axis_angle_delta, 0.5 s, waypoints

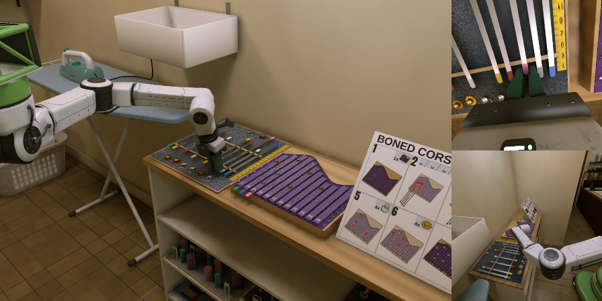R 831 -293 29, 22 -9 -97, -38 -92 0, 15. Base. Camera -269 -798 752, 81 34 -48, 38 -93 -3

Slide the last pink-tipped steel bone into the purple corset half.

position: 0.1 0.1 -0.3; rotation: -0.31 -0.92 0.23 0.1; gripper: 0.0
base: 0.0 0.0 0.0
